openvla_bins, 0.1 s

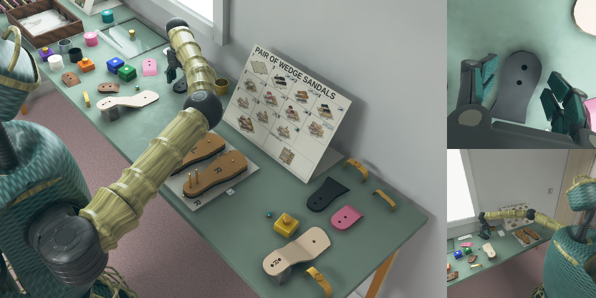R -168 -267 1850, -1 71 71, -86 -36 35, 77. Base. Camera 1138, 0 -71 -70

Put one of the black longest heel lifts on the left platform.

128 130 130 128 128 128 176 128 128 128
